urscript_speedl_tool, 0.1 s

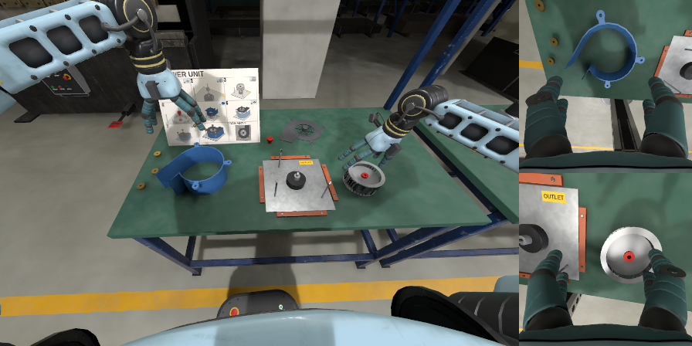R 341 424 392, -12 99 11, 98 10 15, 112, tips 19 -66 131, 19 66 131, -19 66 131, -19 -66 131. L -222 279 394, 0 100 0, 99 0 10, 112, tips 19 66 131, 19 -66 131, -19 -66 131, -19 66 131. Base. Head -6 51. Camera 545, 0 78 63, 100 0 0

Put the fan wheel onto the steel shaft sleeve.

speedl(in_tool([-0.007, 0.055, 0.099, -0.17, -0.22, 0.34]), a=5) # right
rq_move(0) # right
set_thumb([0.000, 0.000, 0.000]) # right
set_index([0.000, 0.000, 0.000]) # right
set_middle([0.000, 0.000, 0.000]) # right
set_ring([0.000, 0.000, 0.000]) # right
speedl(in_tool([0.001, 0.003, 0.000, 0.00, 0.00, 0.00]), a=5) # left
rq_move(0) # left
set_thumb([0.000, 0.000, 0.000]) # left
set_index([0.000, 0.000, 0.000]) # left
set_middle([0.000, 0.000, 0.000]) # left
set_ring([0.000, 0.000, 0.000]) # left
set_base([0.000, 0.000, 0.00])
set_head([0.00, 0.00])
